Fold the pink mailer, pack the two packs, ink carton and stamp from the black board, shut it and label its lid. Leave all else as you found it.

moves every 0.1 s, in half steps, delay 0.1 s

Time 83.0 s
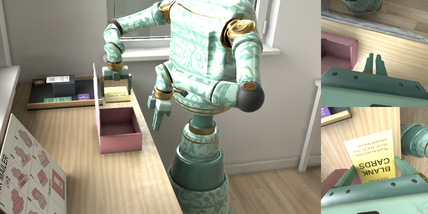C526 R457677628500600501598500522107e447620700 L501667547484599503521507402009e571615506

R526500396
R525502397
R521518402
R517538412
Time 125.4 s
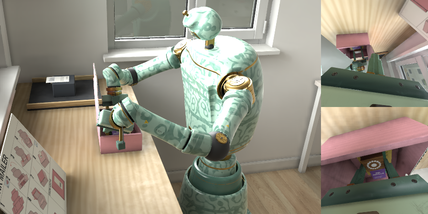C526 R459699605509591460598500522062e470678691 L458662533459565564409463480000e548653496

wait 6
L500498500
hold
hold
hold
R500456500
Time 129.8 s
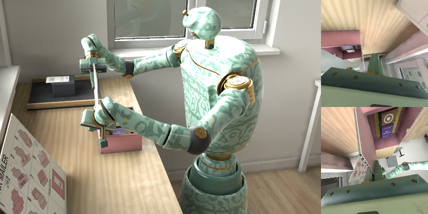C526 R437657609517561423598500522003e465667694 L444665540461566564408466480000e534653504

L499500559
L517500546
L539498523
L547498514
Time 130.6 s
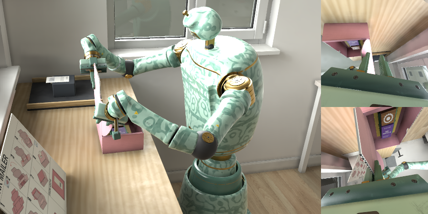C526 R437657609519561423597500524003e465667694 L453665553463566565408468479042e539655501

L486496530516504480500
L486498533519502480500
L490502531518502481500
L495502520512502487500
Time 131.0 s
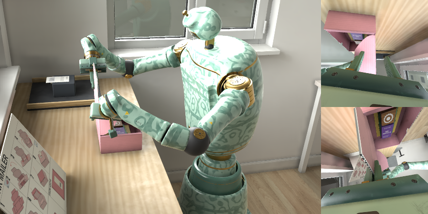C526 R437657609517561423598500521003e465667695 L450665560474563573404485478058e531654506

L498500511505500494504
L499500518504498490500
L500502530504498484487
L496502534502500486500
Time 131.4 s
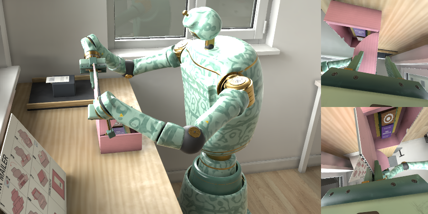C526 R437657609517561423598500522003e465667695 L450665563479561576403493478062e530654507

L491502533501500493468
L488500527
L487500523501498499484
L486498517
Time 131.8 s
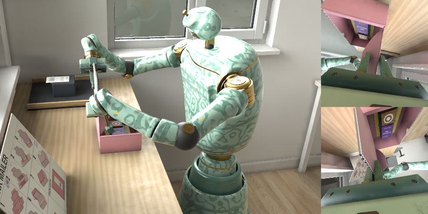C526 R437657609517561423598500521003e465667695 L448666569483562577402500478028e525653511

L489498515500500500496
L492500506
L492500503
hold
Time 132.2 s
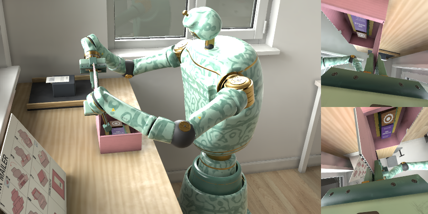C526 R437657609517561423598500521003e465667695 L446666572483562577402501478008e523653514

hold
hold
L499500501501500501495
hold
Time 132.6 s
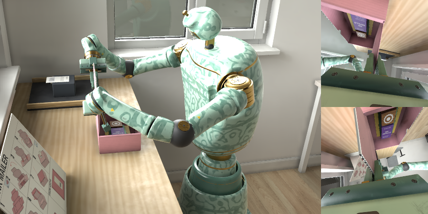C526 R436657609516561423598500521003e465668695 L445666572483561577402500479008e522653514

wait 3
L499500501500496500500
hold
hold
R504498498500498500528
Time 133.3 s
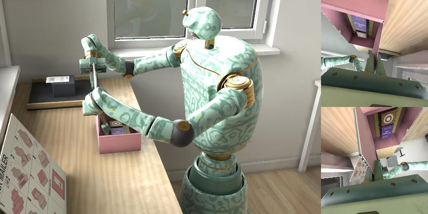C526 R436657609516561423598500521003e465668695 L445666572484561577402500480007e522653514

hold
hold
hold
R499494510
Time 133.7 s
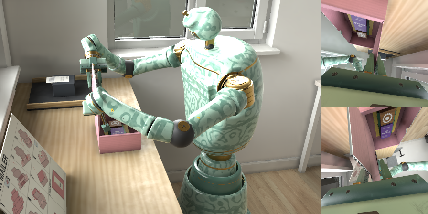C526 R437657609517561423598500522031e465667694 L445666572483561577402500479007e522653514

R494482524
R487464543500502500500
R484448564
R477456577500500508483
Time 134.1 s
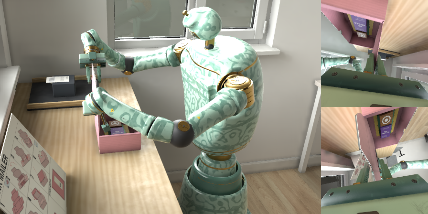C526 R434650618516561423598500521031e465662701 L445666572483561577402500479007e522653514

R467486579504500523500
R463516575504500531490e518512539
R466538569504502534500e527534536
R469560556504502531495e534548534
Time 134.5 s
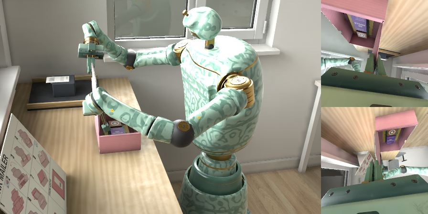C526 R428650633505565424596517521002e467661708 L445666572483561577402500479007e522653514

R476582543504502528500e539562523
R484574520504502520500
R491540495502502510500
R495512485
